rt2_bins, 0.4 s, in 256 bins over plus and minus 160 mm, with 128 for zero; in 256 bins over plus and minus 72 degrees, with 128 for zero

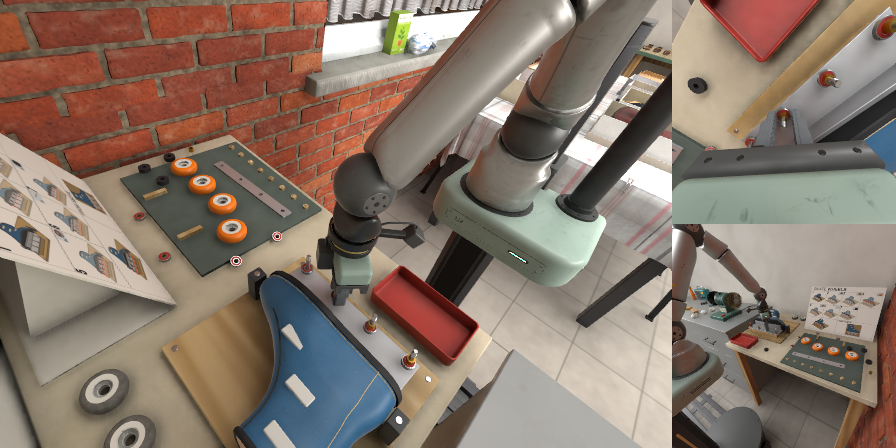R 485 -69 69, 0 0 -100, 63 77 0, 22. Base. Camera 761 102 526, -59 -43 -69, -69 71 14

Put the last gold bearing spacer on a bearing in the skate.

0 127 118 169 128 127 127 204 128 128 128
